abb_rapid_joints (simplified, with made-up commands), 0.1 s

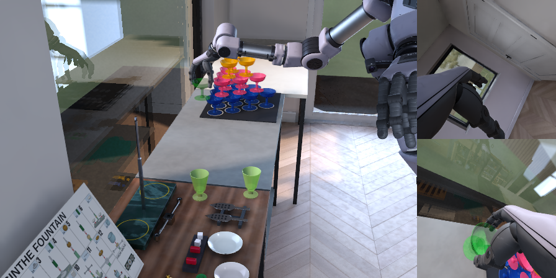R joints 24 36 72 11 -69 40, 547 -626 203, 1 0 -100, 67 -74 0, 65, tips 15 9 124, 24 88 125, 5 89 125, -12 42 56, -28 40 52. L joints 20 19 138 -39 -109 8, 387 465 476, 10 57 -81, -68 -56 -48, 96, tips 15 12 123, 26 -105 124, 5 -106 125, -16 -106 122, -40 -102 103. Torso joints 740. Base. Camera 750 1012 762, -12 -89 -44, -99 14 -1
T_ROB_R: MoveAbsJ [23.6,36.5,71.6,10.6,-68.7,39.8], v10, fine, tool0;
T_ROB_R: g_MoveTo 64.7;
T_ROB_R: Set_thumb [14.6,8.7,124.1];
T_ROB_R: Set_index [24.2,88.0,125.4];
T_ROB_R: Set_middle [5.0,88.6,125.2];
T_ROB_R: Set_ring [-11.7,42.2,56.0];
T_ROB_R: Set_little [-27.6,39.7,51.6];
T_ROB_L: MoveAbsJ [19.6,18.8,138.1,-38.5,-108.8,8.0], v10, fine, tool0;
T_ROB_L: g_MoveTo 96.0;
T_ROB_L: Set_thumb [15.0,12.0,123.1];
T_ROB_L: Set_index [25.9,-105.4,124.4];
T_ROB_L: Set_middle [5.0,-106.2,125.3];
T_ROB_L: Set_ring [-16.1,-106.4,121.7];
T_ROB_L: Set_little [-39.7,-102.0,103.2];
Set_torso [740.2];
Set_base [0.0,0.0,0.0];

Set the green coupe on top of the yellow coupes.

T_ROB_R: MoveAbsJ [21.0,43.3,74.1,14.8,-71.9,45.3], v400, fine, tool0;
T_ROB_R: g_MoveTo 49.9;
T_ROB_R: Set_thumb [15.5,22.7,123.3];
T_ROB_R: Set_index [23.3,79.4,125.7];
T_ROB_R: Set_middle [5.0,82.1,124.5];
T_ROB_R: Set_ring [-11.6,42.2,55.9];
T_ROB_R: Set_little [-27.4,39.7,51.5];
T_ROB_L: MoveAbsJ [19.6,18.6,138.1,-38.7,-108.7,7.9], v10, fine, tool0;
Set_base [0.0,-0.1,0.0];
